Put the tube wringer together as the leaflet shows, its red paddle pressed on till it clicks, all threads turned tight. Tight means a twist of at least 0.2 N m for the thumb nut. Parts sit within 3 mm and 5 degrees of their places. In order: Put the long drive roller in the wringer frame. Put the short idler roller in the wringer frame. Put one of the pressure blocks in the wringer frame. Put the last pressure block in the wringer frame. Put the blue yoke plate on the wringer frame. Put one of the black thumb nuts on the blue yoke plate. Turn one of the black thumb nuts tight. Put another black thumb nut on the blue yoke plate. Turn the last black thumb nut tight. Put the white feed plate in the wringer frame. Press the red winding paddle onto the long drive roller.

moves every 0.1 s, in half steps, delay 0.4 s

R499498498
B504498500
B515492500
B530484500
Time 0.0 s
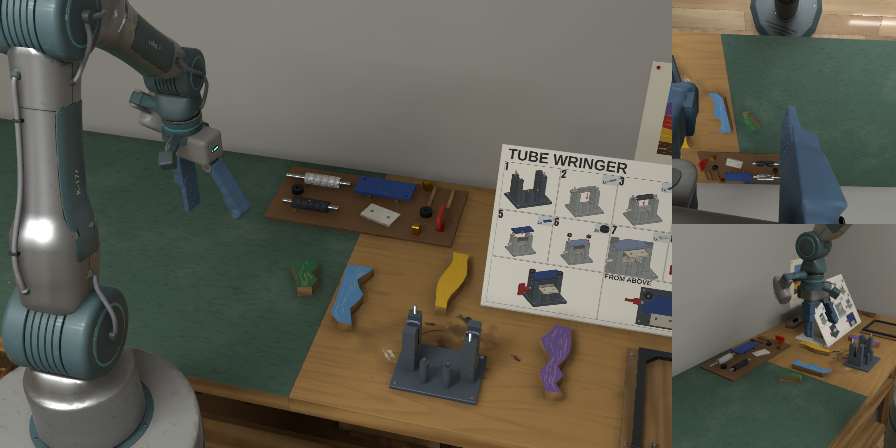C538 R435741577500600500416499553090e414616506

B541478500
B547475500
B548475500
B543477500
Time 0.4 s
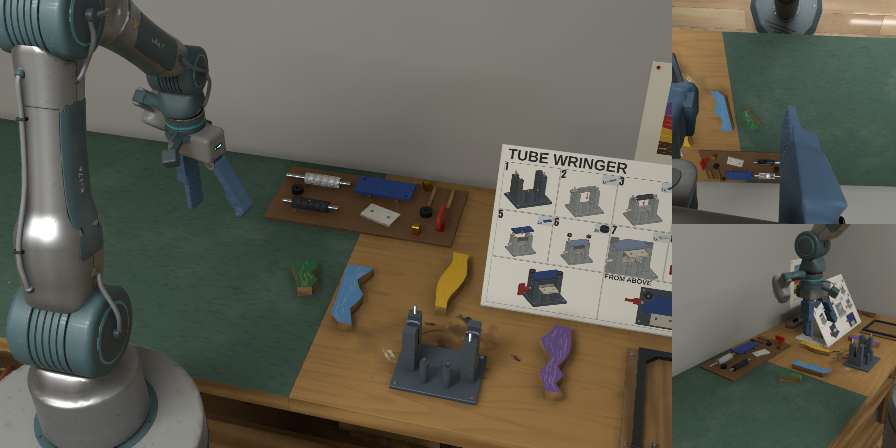C538 R438741579500600501416500554090e416616507

R497496495 B532483500
B518491500
hold
hold
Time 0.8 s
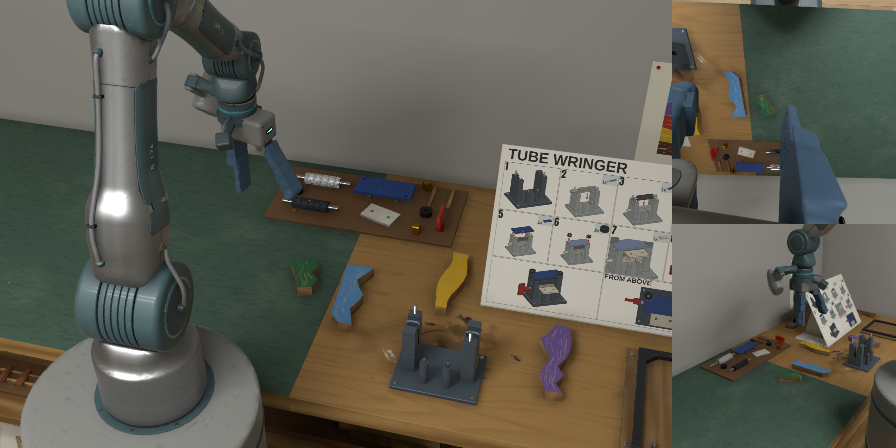C538 R458741590499600500416499554090e435616518

hold
hold
hold
hold
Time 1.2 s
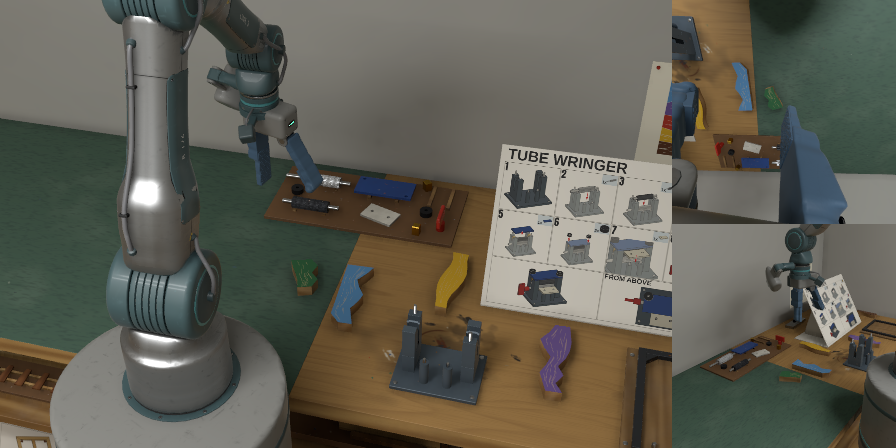C538 R464741593499600500416499554090e443616522

hold
R502506511500492500460
R508516528500482500460
R513532553500466500460
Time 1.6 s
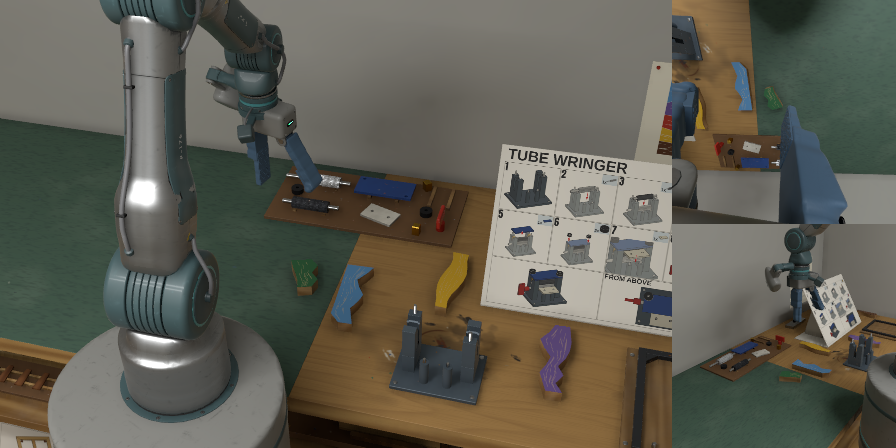C538 R464741594500600500416499554090e443616523

R519542574500452500464
R523552589500442500500
R525558597500438500500
R524560601502436500500
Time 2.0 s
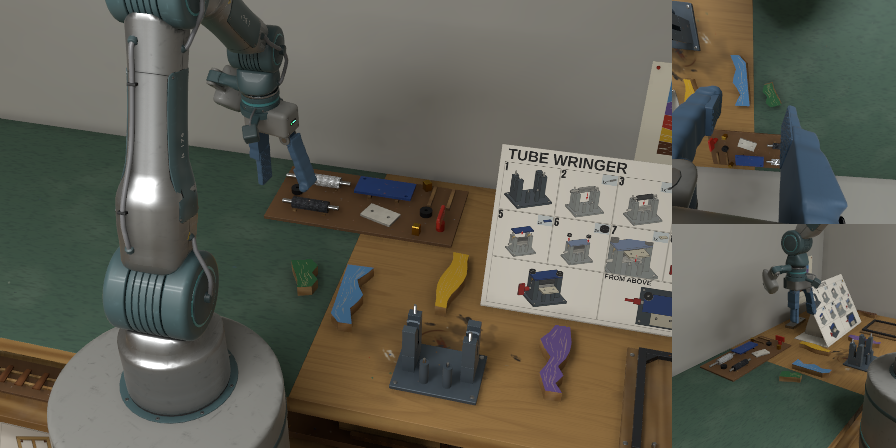C538 R465743598500600500411500546058e444617526

R525560602502434500500
R525560600502434500500
R525560600502436500500
R525558602504436501500
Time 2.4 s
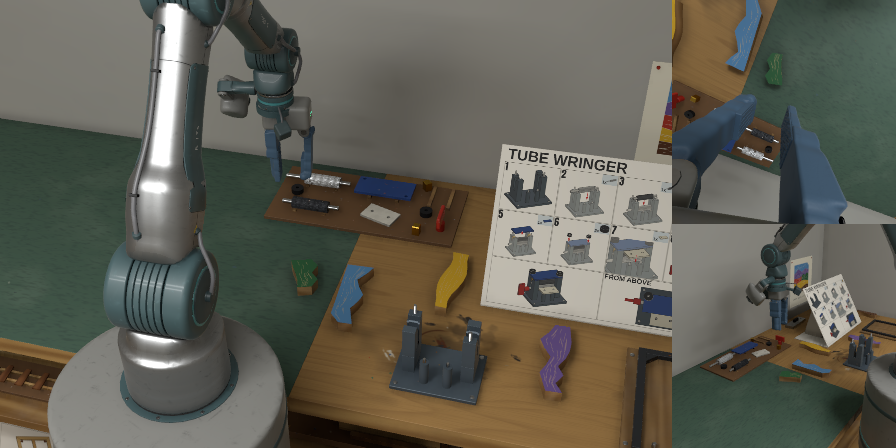C538 R470755617499600499400500505035e449626546

R528558601503434499500
R529558601503434499500
R526558600503436499500
R524556593503440500500
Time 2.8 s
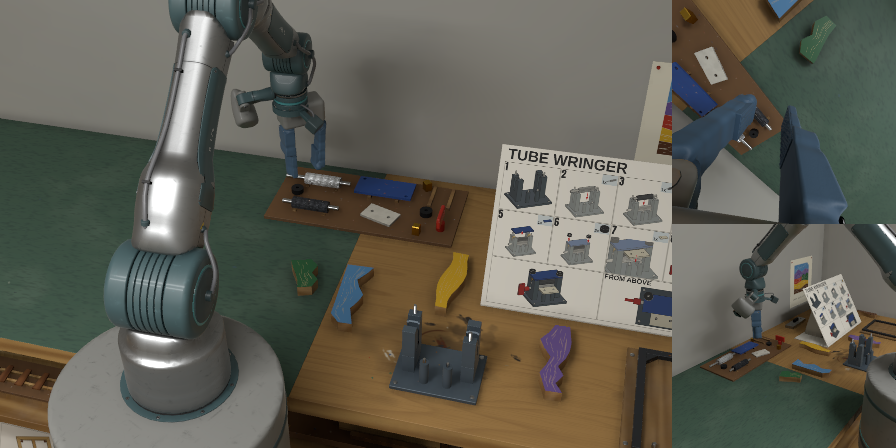C538 R475769639499600498409499459035e454642566

R523550585503444500500
R520540572503454500500
R516530555504464500500
R511520537504474498500
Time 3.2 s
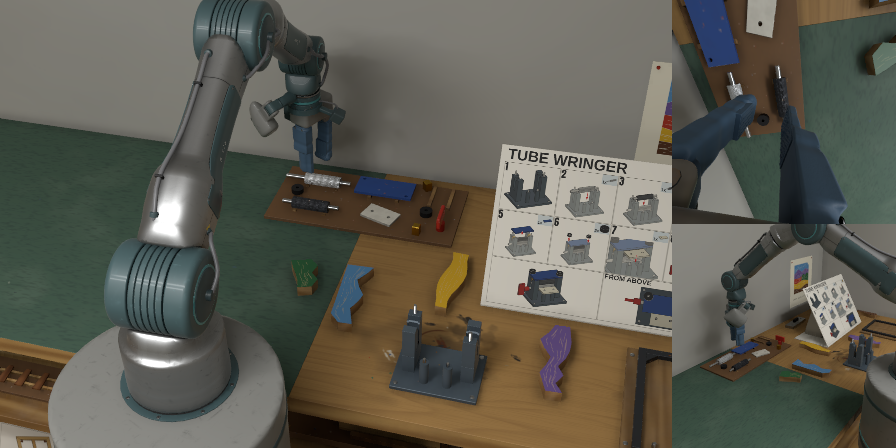C538 R480782660500600499438499422035e458663581

R507510523502484499500
R504502511502492499500
hold
hold
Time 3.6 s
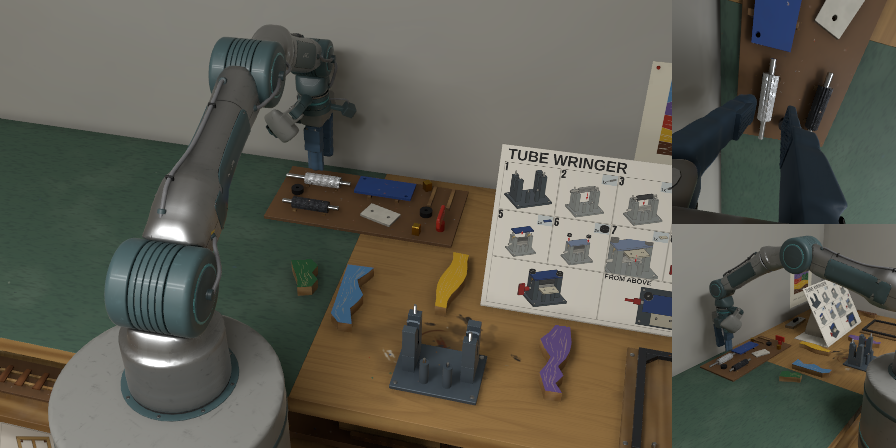C538 R484791675500600499465499406035e461684590

hold
hold
hold
R501496496
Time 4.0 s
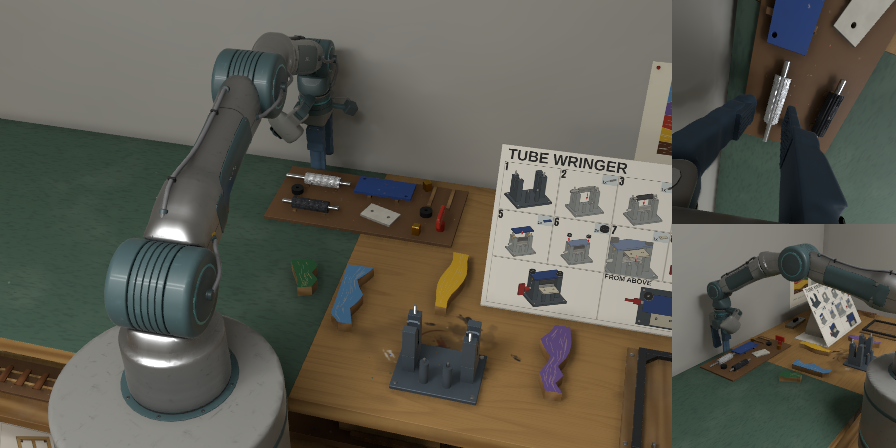C538 R485792677500600500470500405035e461690592

R502494493
hold
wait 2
R499508496
R499522496
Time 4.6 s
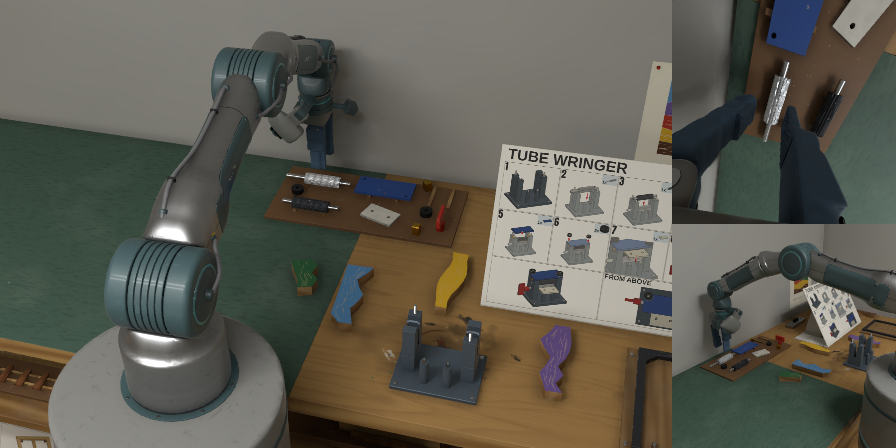C538 R485792677500600500470500405035e461690592

R499538496501500502500
R501546496
R501544496
R499536496
R500526500
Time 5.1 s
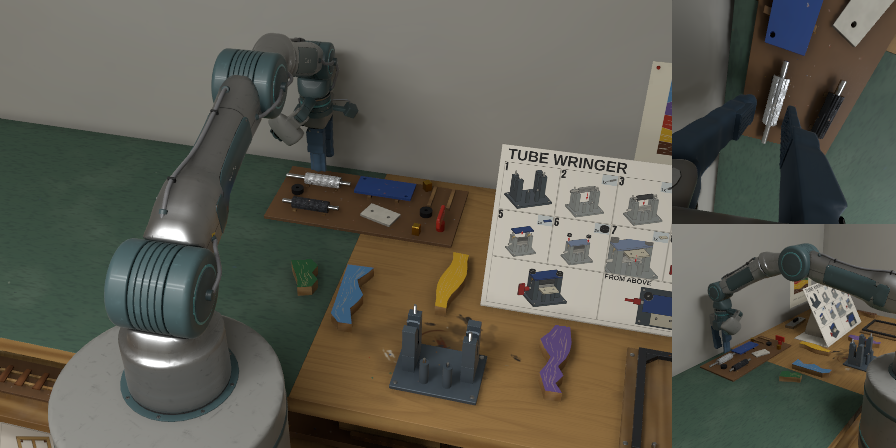C538 R485794677500600500470500405035e461691592

R502518499
R502508499
hold
hold
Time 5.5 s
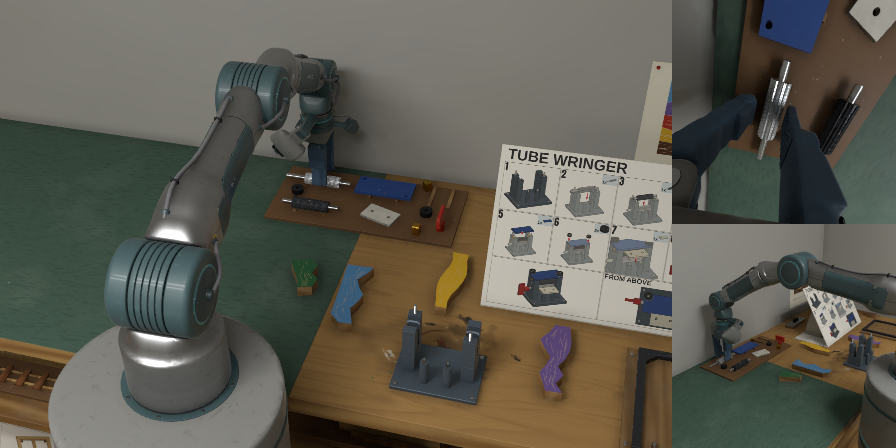C538 R485803677499600500470500405035e462697593

R499496496500500500478
hold
hold
hold
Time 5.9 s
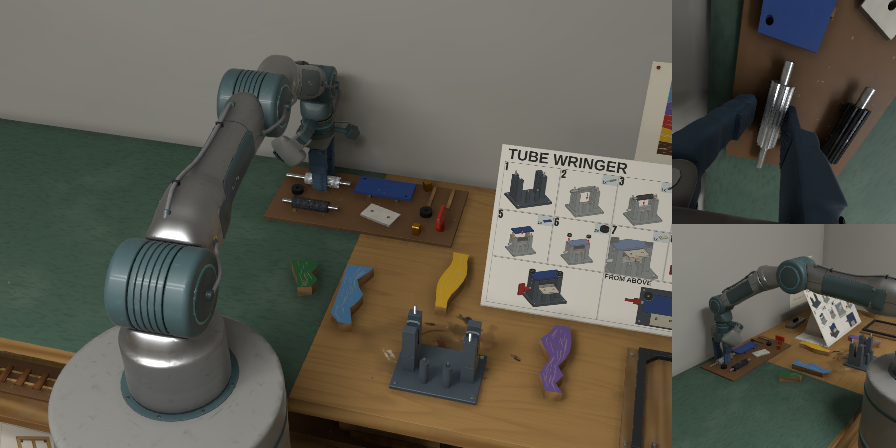C538 R485806677499600500470500405035e462700594

hold
hold
R501478496
R502460493
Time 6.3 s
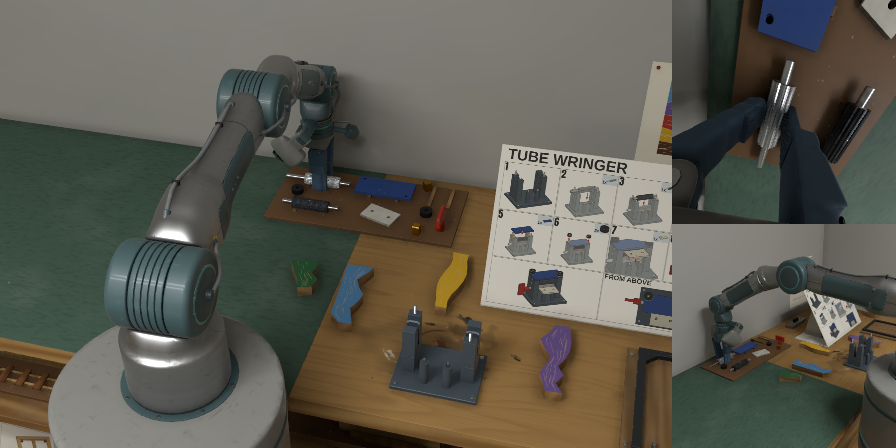C538 R485806677499600500470500405024e462701594

R507440477
R517432455
R530436421
R537448396
R543460380
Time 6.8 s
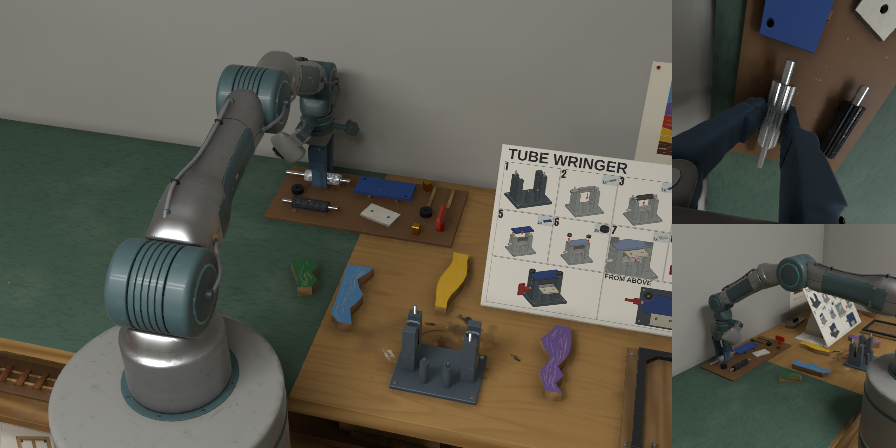C538 R485803677499600500470500405024e462697593

R545464378
R546470375
R546474375
R546478374
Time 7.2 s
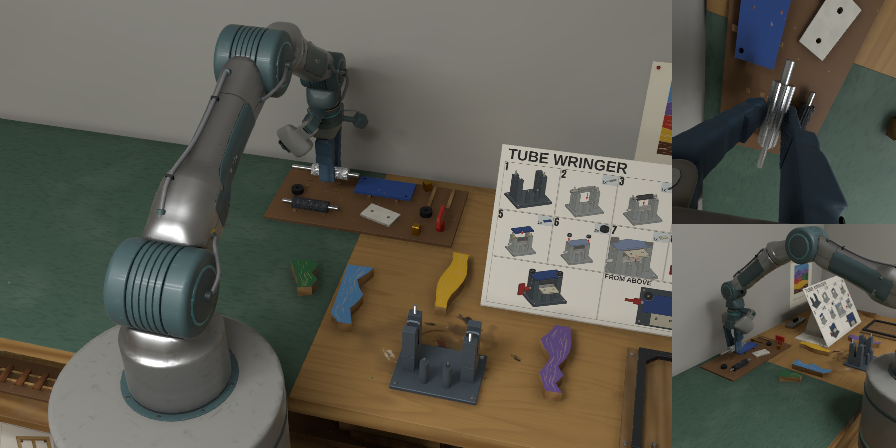C538 R490791663500600501470501405024e465674585

R546480375
R548482375
R548484375
R547482373
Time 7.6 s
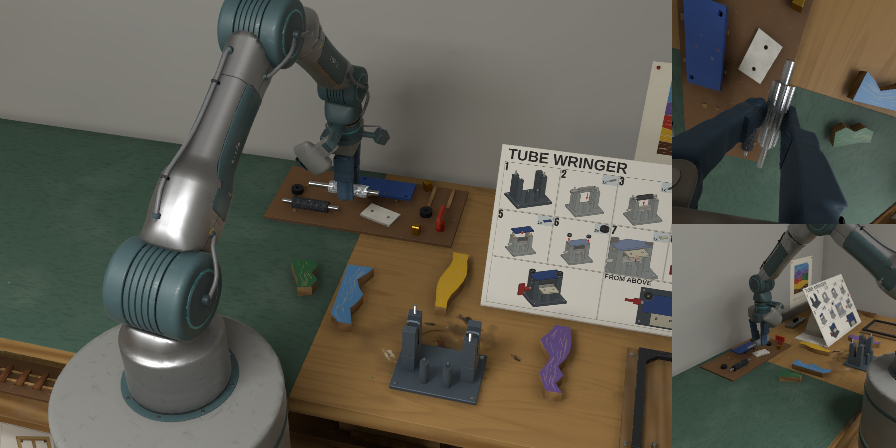C538 R500785637500600501470501405024e470656572

R546482375
R546482375
R546482375
R548482375
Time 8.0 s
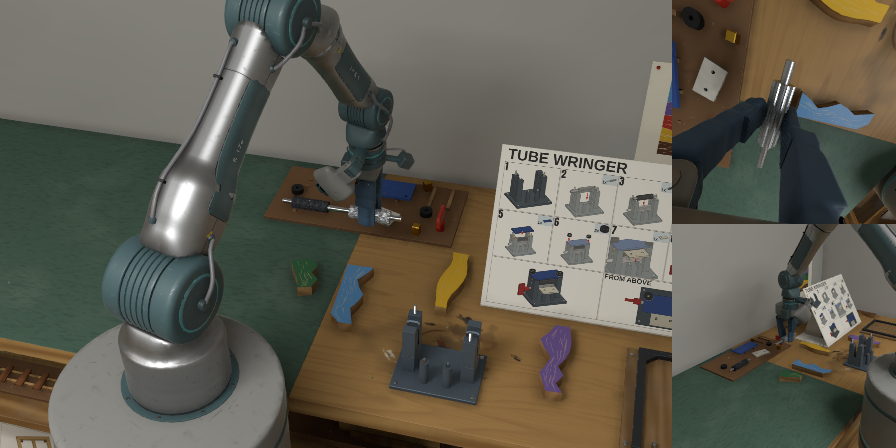C538 R509781611500600501470501405024e475644558

R548482375
R548482375
R546482375
R542484385496500499500
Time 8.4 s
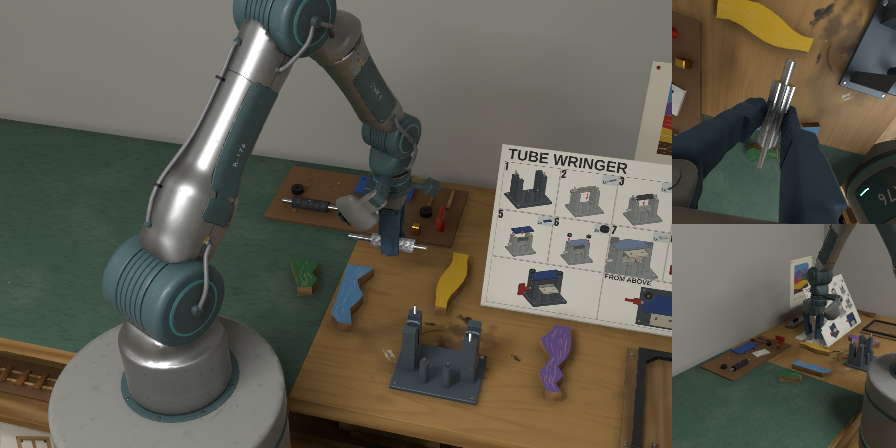C538 R519778585500600501470501405024e480636544

R536486397
R530494420
R521502441
R513514467
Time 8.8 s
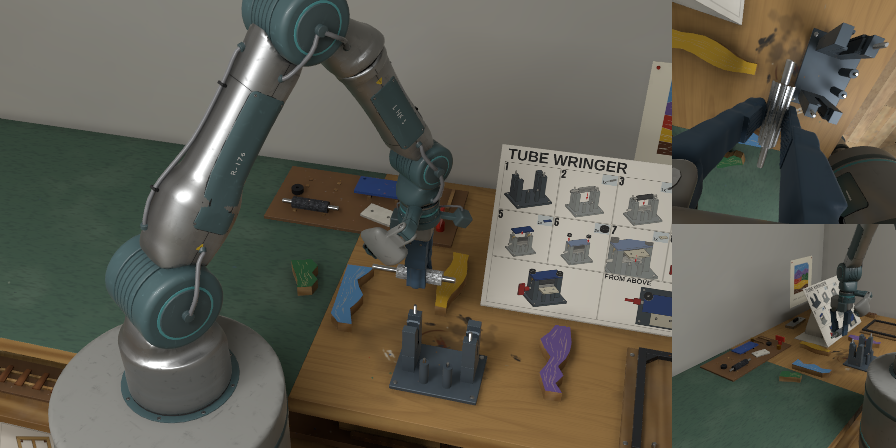C538 R528775559500600501470501405024e484631529

R506518486
R501512497
hold
R497498499
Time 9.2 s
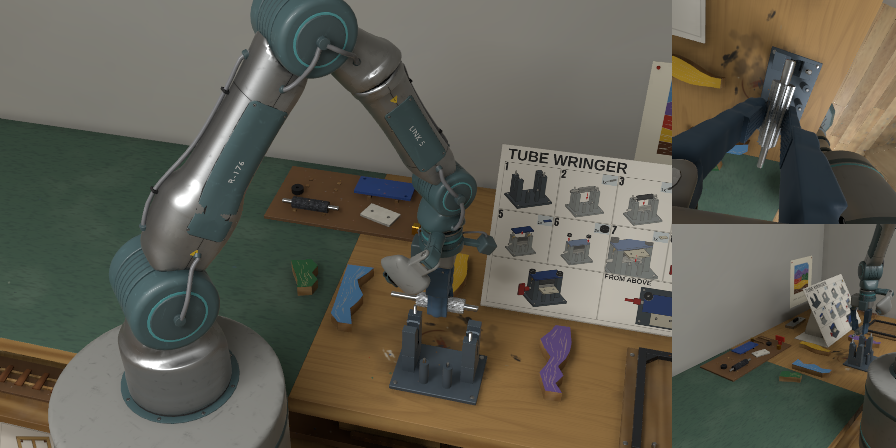C538 R535774542500600500470500405024e487630520

hold
hold
hold
R496496501
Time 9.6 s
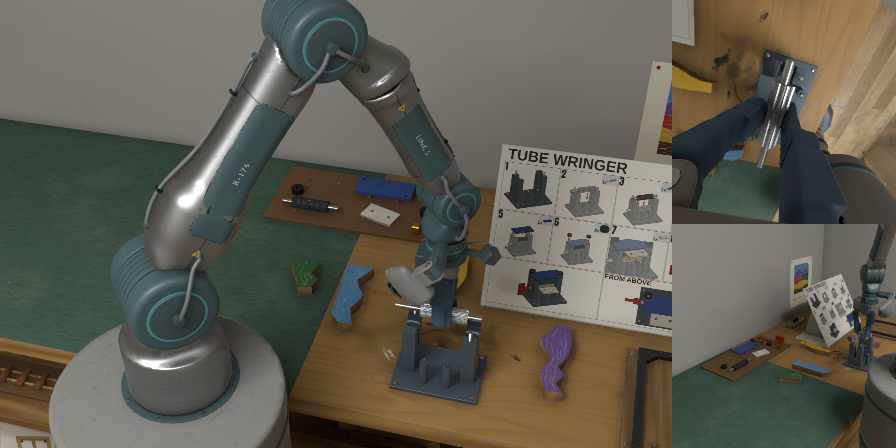C538 R536777540500600499470499405024e489631520

R495496504
hold
hold
hold
R497510499501500496500
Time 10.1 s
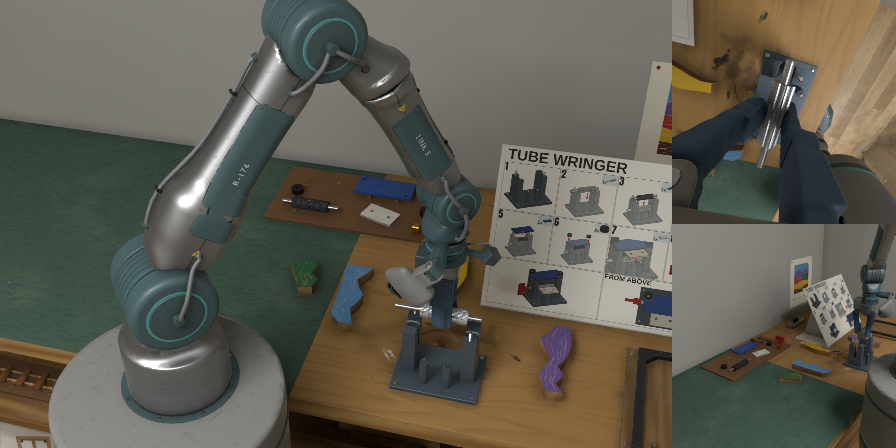C538 R536777540500600499470499405024e489631520

R497522499499500492500
R498528501499500490500
R498526501497500490500
R498520501
